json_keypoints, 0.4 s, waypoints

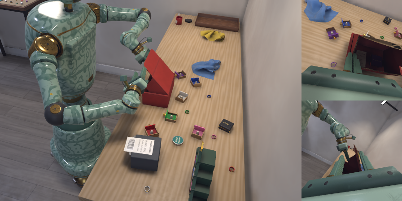R 484 -110 206, -9 99 14, 73 -3 69, 46. L 506 103 114, 73 2 -68, 5 -100 2, 2. Base. Camera 765 -1054 854, -17 75 -64, 96 26 4
{"right": {"points": [494.8, -227.9, 189.1, 460.1, -108.5, 183.3, 508.4, -110.7, 228.8]}, "left": {"points": [418.4, 100.2, 195.6, 506.8, 92.0, 114.1, 505.6, 114.0, 113.6]}, "base": [0.0, 0.0, 0.000]}

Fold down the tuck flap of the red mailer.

{"right": {"points": [529.0, -221.5, 194.6, 483.8, -105.6, 189.0, 532.1, -103.6, 234.4]}, "left": {"points": [418.6, 100.4, 195.3, 506.9, 93.0, 113.8, 505.9, 112.9, 113.3]}, "base": [-0.1, 0.1, 0.000]}
